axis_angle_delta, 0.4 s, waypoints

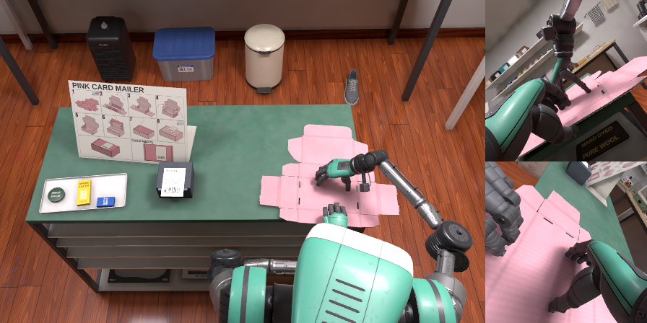R 578 -59 858, 1 1 -100, 18 98 1, 89, tips 14 -5 124, 21 99 125, 3 99 126, -12 99 122, -28 97 106. L 444 -65 877, 67 -1 -75, -75 3 -67, 37, tips 15 -18 125, 21 -70 125, 4 -70 125, -12 -71 122, -28 -73 109. Base. Camera -247 168 2237, 55 6 -83, 8 -100 -2

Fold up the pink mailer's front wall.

right position: 0.0 -0.1 -1.4; rotation: -0.80 0.58 -0.14 1.8; gripper: 9.0; thumb: 0.1 0.3 0.1; index: 0.0 -0.2 0.1; middle: 0.0 0.4 0.0; ring: 0.0 0.0 0.0; little: 0.0 0.2 -0.1
left position: 3.5 0.0 2.9; rotation: -0.19 0.98 0.00 1.0; gripper: 2.3; thumb: 0.1 -1.1 -0.1; index: 0.0 0.0 0.0; middle: 0.0 0.0 0.0; ring: 0.0 -0.1 0.0; little: 0.0 0.0 0.0
base: 0.0 0.0 0.0
